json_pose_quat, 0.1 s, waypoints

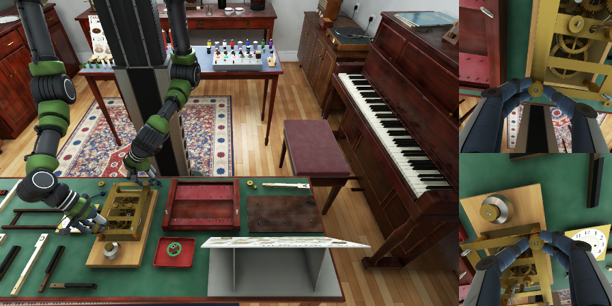R 581 -55 906, 0 -1 -100, -9 -100 1, 16, tips 0 -18 145, 12 14 146, -12 16 147. L 391 70 905, 0 1 -100, 4 -100 -1, 16, tips 0 19 144, 12 -13 147, -12 -13 146. Base. Camera 981 401 1655, -71 0 -71, 1 100 -1
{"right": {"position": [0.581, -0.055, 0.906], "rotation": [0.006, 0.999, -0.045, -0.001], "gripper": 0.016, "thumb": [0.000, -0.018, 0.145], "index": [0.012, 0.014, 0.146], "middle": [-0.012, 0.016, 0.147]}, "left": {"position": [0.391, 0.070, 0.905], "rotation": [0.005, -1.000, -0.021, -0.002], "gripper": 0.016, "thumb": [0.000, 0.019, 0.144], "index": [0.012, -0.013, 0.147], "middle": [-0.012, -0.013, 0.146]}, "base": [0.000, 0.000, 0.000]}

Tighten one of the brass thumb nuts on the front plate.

{"right": {"position": [0.582, -0.055, 0.906], "rotation": [0.003, 0.936, -0.352, 0.001], "gripper": 0.002, "thumb": [0.000, -0.010, 0.142], "index": [0.012, 0.008, 0.144], "middle": [-0.012, 0.008, 0.144]}, "left": {"position": [0.391, 0.069, 0.906], "rotation": [0.000, -0.958, 0.287, 0.000], "gripper": 0.001, "thumb": [0.000, 0.015, 0.143], "index": [0.012, -0.008, 0.145], "middle": [-0.012, -0.009, 0.145]}, "base": [0.000, -0.001, -0.001]}
